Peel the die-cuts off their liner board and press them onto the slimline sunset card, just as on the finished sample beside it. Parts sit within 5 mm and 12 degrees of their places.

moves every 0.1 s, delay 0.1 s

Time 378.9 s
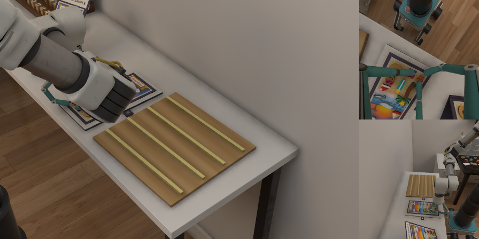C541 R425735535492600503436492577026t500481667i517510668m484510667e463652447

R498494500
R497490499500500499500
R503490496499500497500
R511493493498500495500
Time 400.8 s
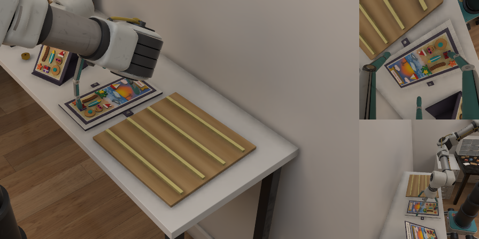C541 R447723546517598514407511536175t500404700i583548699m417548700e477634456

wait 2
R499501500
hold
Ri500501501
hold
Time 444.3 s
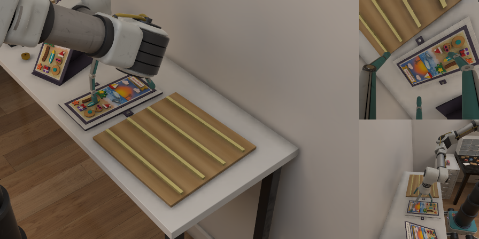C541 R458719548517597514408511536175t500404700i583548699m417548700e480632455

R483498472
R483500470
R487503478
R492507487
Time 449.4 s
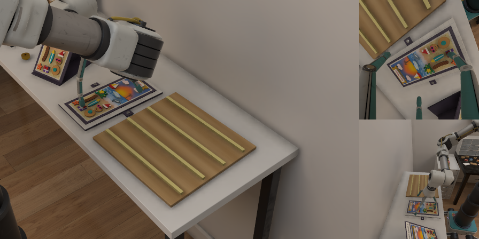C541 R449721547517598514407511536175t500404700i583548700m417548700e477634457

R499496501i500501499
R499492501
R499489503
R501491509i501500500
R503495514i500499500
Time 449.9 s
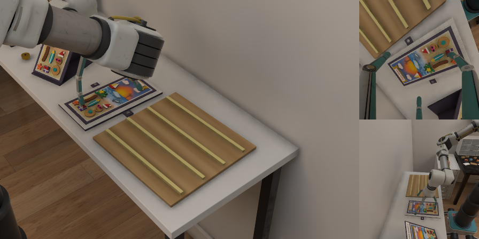C541 R449719548517597514407511536175t500404700i583549699m417548700e477633457

R503501513
R502506508
R500508503
R499507501
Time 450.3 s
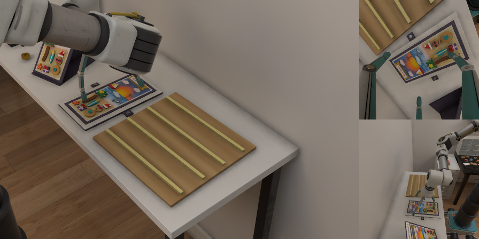C541 R450720551517597514408511536175t500404700i583548700m417548700e476633459

R498504499
R497502498
R496500497
hold
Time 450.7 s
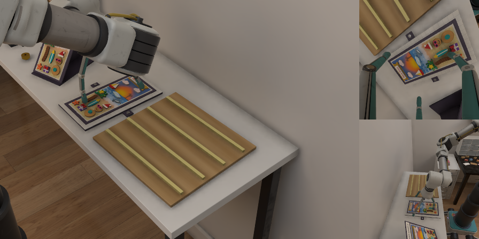C541 R450722551517597514408511536175t500404700i583548699m417548700e475634459

R497499498
hold
hold
Ri502501500
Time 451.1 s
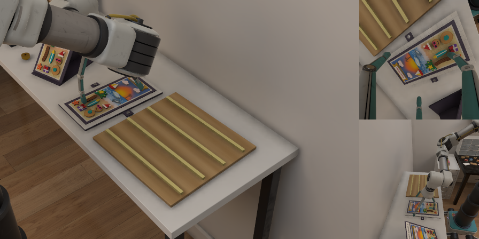C541 R450722550517597514408511536175t500404700i582547700m417548700e475634459

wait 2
R500498501i503501499
R501497503
R502496503i503502498
R504495503i500500499
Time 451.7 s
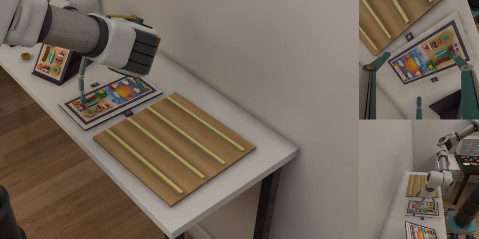C541 R450721551517597514407511536175t500404700i584548699m417548700e475634459

R511495504i499500500
R517497504
R516500504
R510503503
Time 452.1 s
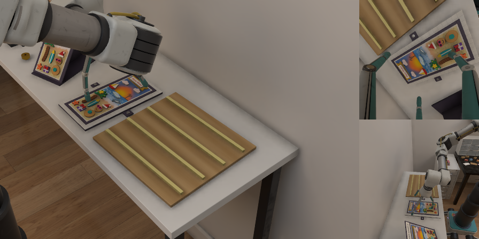C541 R455720552517597514408511536175t500404700i584548699m417548700e477632459

R504504502
R500504501
R499503500
R499502500
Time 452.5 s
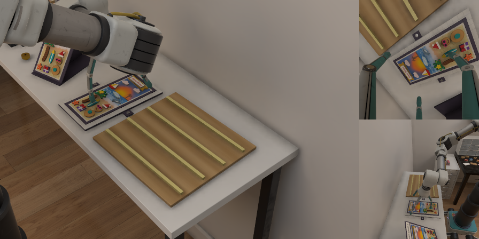C541 R456722552517597514407511536175t500404700i584548699m417548700e476633459

R499501500
hold
R498500500e501497501
R498500500
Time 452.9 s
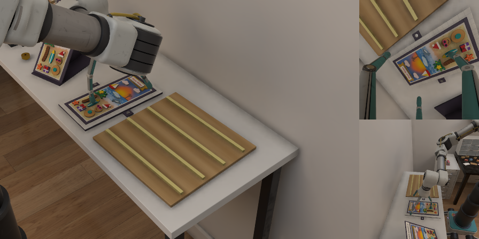C541 R456722552517597514407511536175t500404700i584548699m417548700e476633459

hold
hold
R499501500
hold
hold
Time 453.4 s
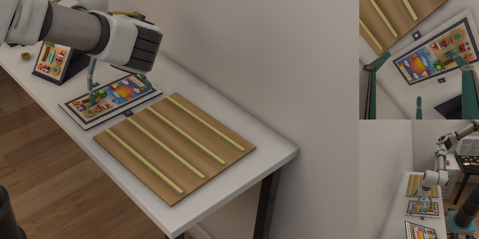C541 R456722552517598514407511536175t500404700i583548699m417548700e477632459

R499501500
hold
R499502500
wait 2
R498498500
R498495500
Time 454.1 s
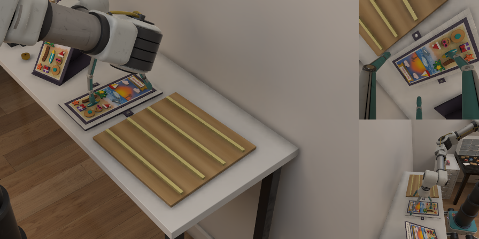C541 R456723552517598514407511536175t500404700i583548700m417548700e476632459

R498489499
R498485496
R496487489
R494493482
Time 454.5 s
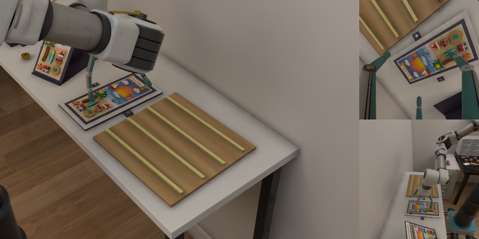C541 R455719551517597514407511536175t500404700i583548699m417548700e478631458

R494503483
R495510489
R498512495
R499510500
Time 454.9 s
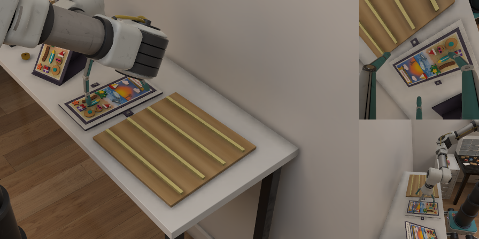C541 R454721547517597514408511536175t500404700i583548699m417548700e479633455

R499506502
R498503503
R498501503
R498500504
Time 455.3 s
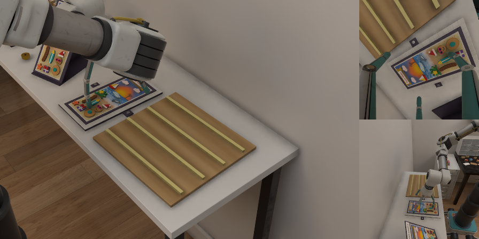C541 R454723548517597514407511536175t500404700i583548699m417548700e478634455

hold
hold
hold
hold
hold
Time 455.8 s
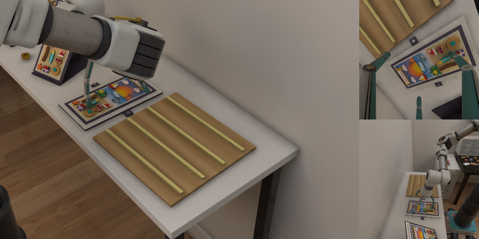C541 R454723548517597514407511536175t500404700i584548699m417548700e478634456

R499497498
R500494497i499500500
R502492497
R506491499
R513493501
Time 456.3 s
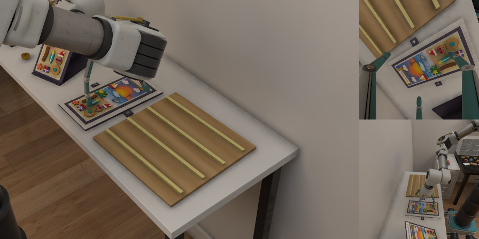C541 R455721547517597514407511536175t500404700i583548699m417548700e479633455

R520495503
R525497504
R526499505
R520501504
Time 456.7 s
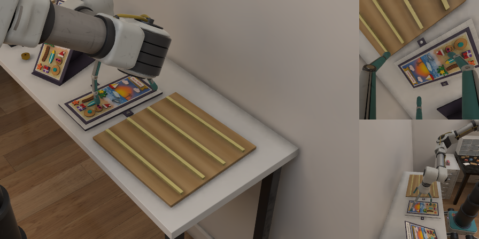C541 R462720548517597514408511536175t500404700i583548699m417548700e481631454

R512503502
R505504501
R501504500
R499504500
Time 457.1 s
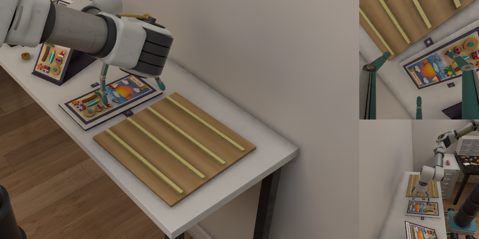C541 R466721549517597514407511536175t500404700i583548699m417548700e481631454

hold
hold
R499501500
hold
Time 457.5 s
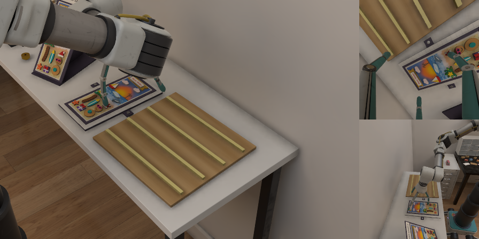C541 R466722549517597514408511536175t500404700i583548699m417548700e481631454

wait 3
R498500500i501500500
hold
R498501500
hold
R499502500i501501500
hold
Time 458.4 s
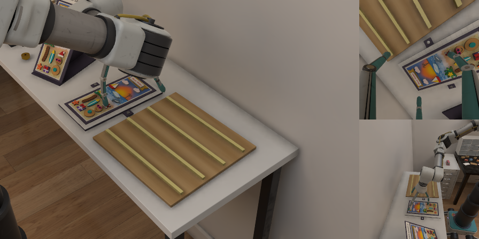C541 R466722549517598514407511536175t500404700i583548700m417548700e481631454

hold
R498499500
R498495500
R498490501
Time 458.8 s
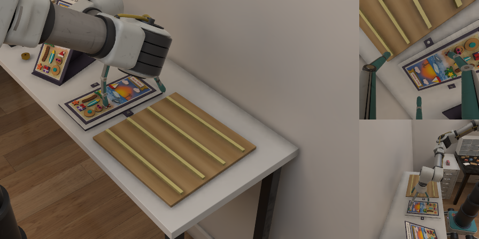C541 R466723549517598514407511536175t500404700i583548700m417548700e481631454

R499485503
R500487508
R500493513
R499502512
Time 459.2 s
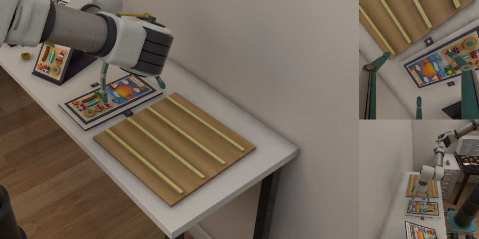C541 R466719550517597514407511536175t500404700i584548700m417548700e481630455

R499509508e495500508
R499511503
R500510500
R499506499
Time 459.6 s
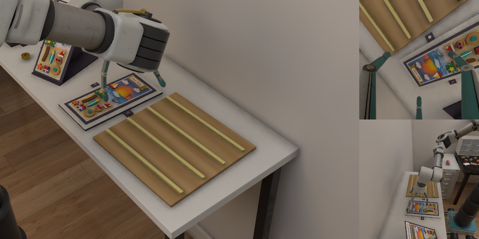C541 R466722553517597514408511536175t500404700i584548700m417548700e480630457

R498503498
R498500497
R498499496
hold
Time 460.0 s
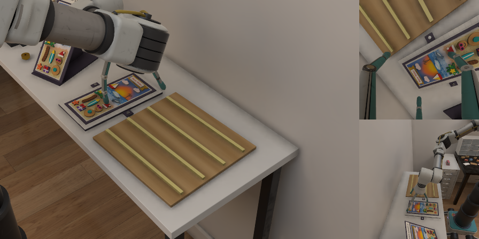C541 R466723552517597514407511536175t500404700i584548700m417548700e480631457

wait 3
Ri501499499
hold
R499497502
R499495505
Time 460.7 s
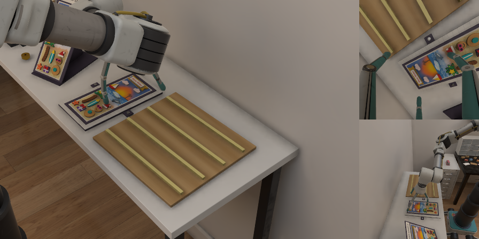C541 R466723552517597514408511536175t500404700i582548699m417548700e480631456

R500491509i502500500
R500490513i501501500
R502492520
R502495526i499500500
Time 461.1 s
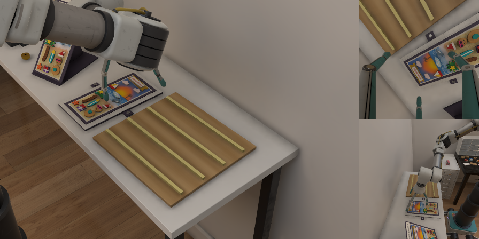C541 R466720555517597514408511536175t500404700i584548699m417548700e479629459

R503497531
R503498534
R503499534
R503499533
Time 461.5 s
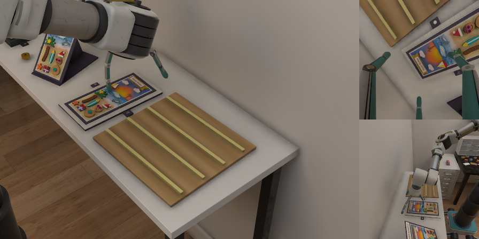C541 R467720565517598514407511536175t500404700i583548699m417548700e473627468

R502501526
R501503517
R500504508
R500504503
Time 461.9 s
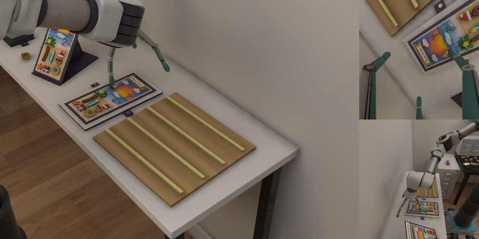C541 R468721572517598514407511536175t500404700i583548699m417548700e467626474

hold
R499502500
hold
R499501500
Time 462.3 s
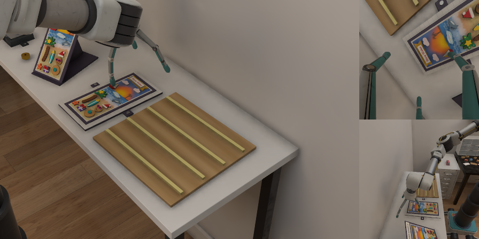C541 R468722572517597514408511536175t500404700i583548699m417548700e466627474

hold
R499500500
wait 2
R498500500
hold
Ri500500501
R499501500
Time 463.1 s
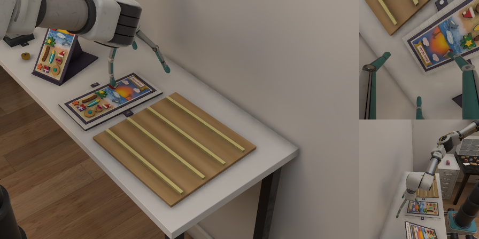C541 R468722572517598514407511536175t500404700i583548699m417548700e466627474

hold
R499502499i500501500
hold
hold
R499499500
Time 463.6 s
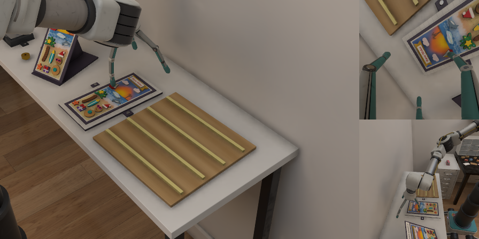C541 R468722572517598514407511536175t500404700i583548700m417548700e466627474

R498495500i501501499
R497490500
R495485501
R488487504
R481493507
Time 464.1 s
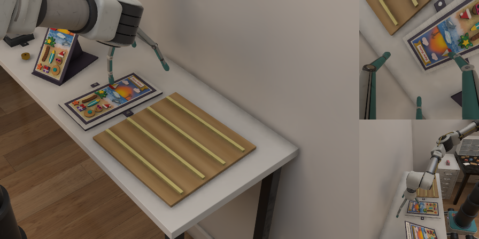C541 R467719573517597514407511536175t500404700i584549699m417548700e467626474

R482502507
R488509504
R495511501
R498510500
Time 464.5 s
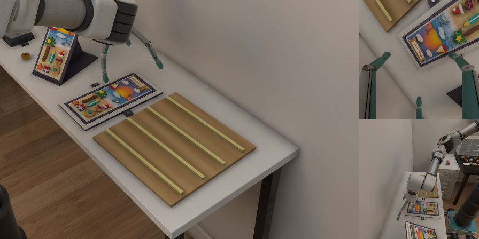C541 R463721574518597514408511536175t500404700i584549699m417548700e464627476

R500506500
R501503499
R503501498
R503500498
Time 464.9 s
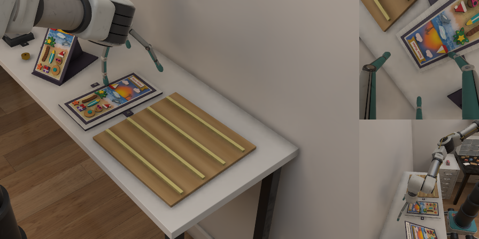C541 R464723574517597514407511536175t500404700i584549699m417548700e463628476

hold
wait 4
R500498499
hold
hold
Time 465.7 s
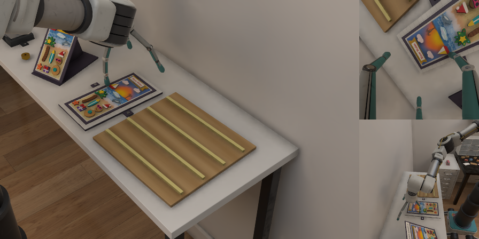C541 R464723574517597514408511536175t500404700i584549699m417548700e463628476

R499499499
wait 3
R500499499
hold
R501499499
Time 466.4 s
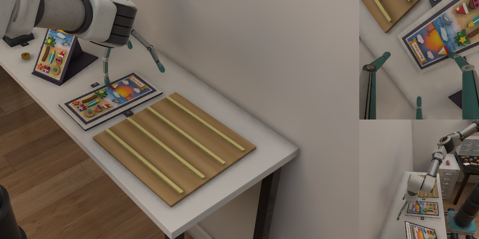C541 R465723574517597514408511536175t500404700i584549699m417548700e464628475

Ri500499501
Ri500498501
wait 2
R498497500i499497500
R496494501
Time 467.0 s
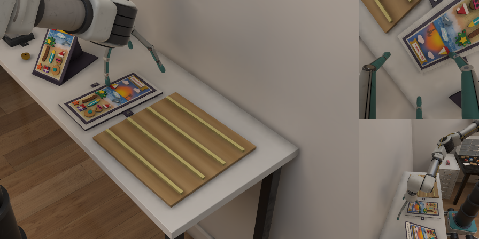C541 R465723574517597514408511537175t500404700i584549700m417548700e464628475

R496487501e504492502
R497481499
R496478493499499501500i500501500
R494479484498500502500
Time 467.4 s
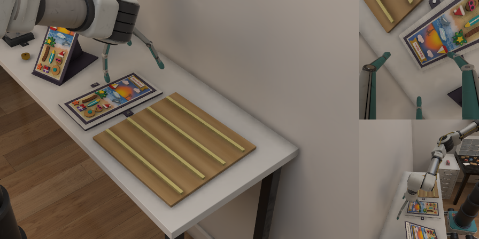C541 R464718573517597514407511536175t500404700i583547700m417548700e466625475

R488473467497500504500
R482465450495500506500
R479457437494500508500
R477453431493500509500e542490459
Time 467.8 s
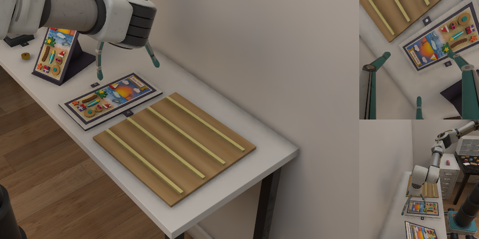C541 R459709560512599510407507536175t500404700i583548700m417548700e477624466

R476452429492500509500
R477454432492500508500
R481463445493500507500
R485473460494500505500
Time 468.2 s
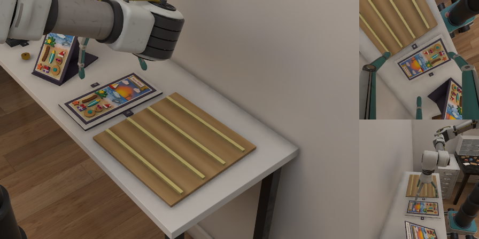C541 R452695538503600504407502536175t500404700i583548700m417548700e488621453

R491484478
hold
hold
hold
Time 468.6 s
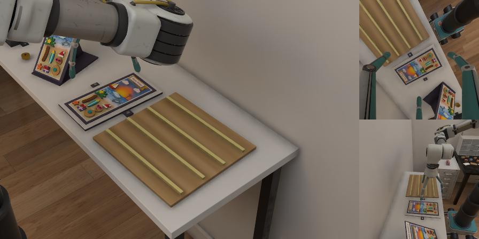C541 R450691533500600500407500536175t500404700i583548700m417548700e490620450

R498499500
hold
R498501501
R497504503501499499500
R497512506502499498500
R495521510503500496500
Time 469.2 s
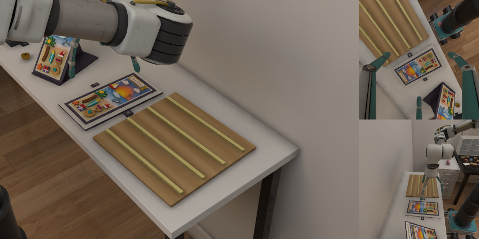C541 R450692533501600500406501535175t500404700i583548700m417548700e490621451

R494529513504500495500
R494534515505500493500
R494536517506500493500
R494537517507500493500
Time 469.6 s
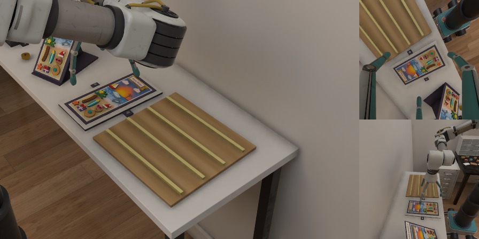C541 R449701537506600504407504535175t500404700i583548700m417548700e486625453

R493538517506500493500
R493537517506500493500
R494532515505500493500
R496524511505500495500
